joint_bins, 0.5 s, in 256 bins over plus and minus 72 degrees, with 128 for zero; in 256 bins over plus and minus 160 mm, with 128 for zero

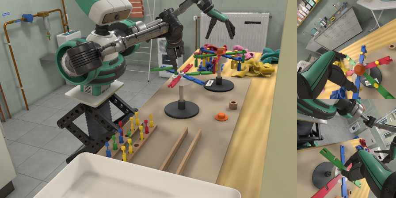R joints 128 45 -98 97 142 -76 -72, 453 -67 225, 16 9 -98, -49 87 0, 2, tips 16 35 124, 16 58 126, 7 45 63, -10 43 56, -22 42 51. L joints 117 59 -76 100 75 -92 48, 562 274 266, 0 -1 -100, -98 -18 0, 96, tips 15 12 123, 21 -106 124, 4 -106 125, -13 -107 122, -28 -104 102. Torso joints 193. Base. Camera 851 -1135 640, -40 80 -44, 91 42 -7

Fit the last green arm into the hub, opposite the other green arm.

124 125 129 122 132 122 124 0 128 128 128 128 128 128 128 128 128 128 128 128 128 128 128 128 128 128 128 128 128 128 255 128 128 128 128 128 128 128 128 128 128 128 128 128 128 128 128 128 128 128
